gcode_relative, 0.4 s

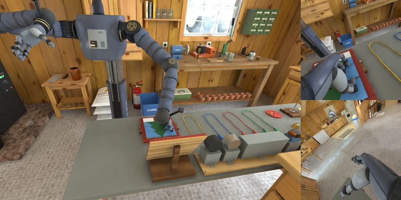R 530 -55 1310, 53 67 -52, 71 -69 -17, 96, tips 15 -12 123, 21 106 124, 4 106 125, -13 107 122, -28 104 102. L 342 504 824, -12 35 -93, 95 30 -1, 24, tips 17 -20 107, 16 -74 108, 6 -45 63, -10 -43 56, -22 -42 51. Base. Camera 1040 457 1428, -85 -10 -51, -13 99 2

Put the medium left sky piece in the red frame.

T2 G91 G1 X0.1 Y0.4 Z3.5 A0.0 B0.0 C0.0 S30.9
T2 M100 (thumb) -1.1 8.9 2.0
T2 M100 (index) -1.9 -9.9 1.1
T2 M100 (middle) 0.0 0.1 2.0
T2 M100 (ring) 0.2 1.3 1.3
T2 M100 (little) -0.4 1.0 1.0
